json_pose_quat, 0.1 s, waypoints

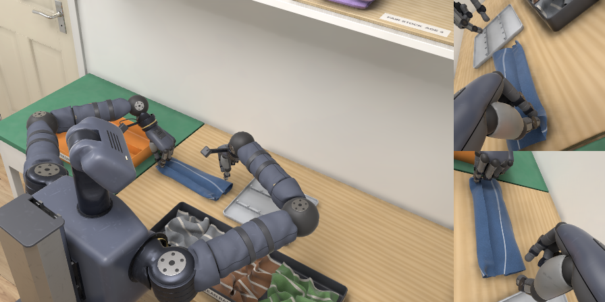R 561 7 113, 0 0 -100, 60 80 0, 12, tips 15 27 124, 15 66 125, 6 43 74, -10 40 66, -21 40 59. L 522 252 40, -1 0 -100, -10 99 0, 0, tips 15 -39 125, 17 -52 126, 7 -45 63, -10 -42 56, -22 -42 51. Camera -437 -707 1183, 64 45 -62, 61 -79 5
{"right": {"position": [0.561, 0.007, 0.113], "rotation": [0.001, 0.318, 0.948, 0.002], "gripper": 0.012, "thumb": [0.015, 0.027, 0.124], "index": [0.015, 0.066, 0.125], "middle": [0.006, 0.043, 0.074], "ring": [-0.010, 0.040, 0.066], "little": [-0.021, 0.040, 0.059]}, "left": {"position": [0.522, 0.252, 0.040], "rotation": [0.004, 0.051, -0.999, 0.001], "gripper": 0.000, "thumb": [0.015, -0.039, 0.125], "index": [0.017, -0.052, 0.126], "middle": [0.007, -0.045, 0.063], "ring": [-0.010, -0.042, 0.056], "little": [-0.022, -0.042, 0.051]}}

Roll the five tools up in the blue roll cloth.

{"right": {"rotation": [0.001, 0.319, 0.948, 0.003], "gripper": 0.013, "thumb": [0.015, 0.028, 0.124], "middle": [0.006, 0.043, 0.073]}, "left": {"position": [0.507, 0.254, 0.044], "rotation": [-0.086, 0.051, -0.995, -0.002], "thumb": [0.019, -0.074, 0.108], "index": [0.023, -0.018, 0.107], "little": [-0.021, -0.041, 0.051]}}
